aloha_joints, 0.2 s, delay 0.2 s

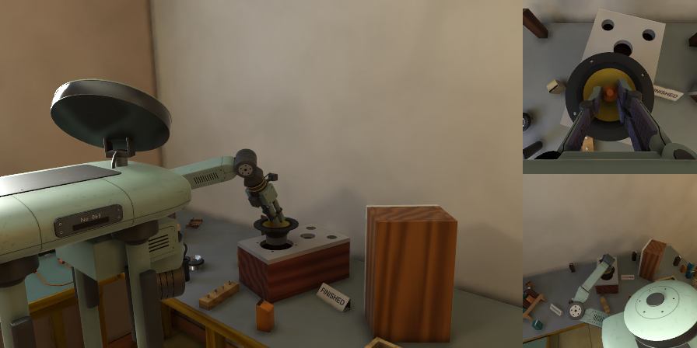R joints -71 109 64 117 85 84 -52, 722 49 241, 51 0 -86, 0 -100 0, 25. Torso joints 603. Base. Camera -332 -899 701, 71 67 -21, 69 -73 -3
[-1.245, 1.895, 1.109, 2.037, 1.490, 1.473, -0.899, 0.20, 0.603, 0.000, 0.000, 0.000]

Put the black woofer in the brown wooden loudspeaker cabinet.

[-1.255, 1.875, 1.135, 2.075, 1.521, 1.451, -0.920, 0.00, 0.604, 0.000, 0.000, 0.000]
